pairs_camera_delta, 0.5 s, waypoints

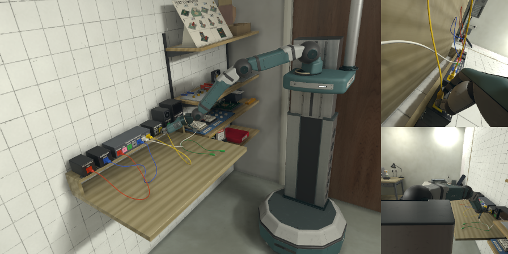R -162 21 1639, -67 16 73, -63 40 -67, 2, tips 18 35 124, 16 59 125, 7 45 63. Base. Camera 1589, -11 -91 -40

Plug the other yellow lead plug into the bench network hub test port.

position x=+0 y=-8 z=+0 rotation rx=+1.2 ry=-1.6 rz=+3.1 grip=-2 thumb thumb_x=-1 thumb_y=+13 thumb_z=-5 index index_x=+2 index_y=-14 index_z=-5 middle middle_x=+0 middle_y=+0 middle_z=+0 | base forward=+0 left=+0 turn_left=-0.1
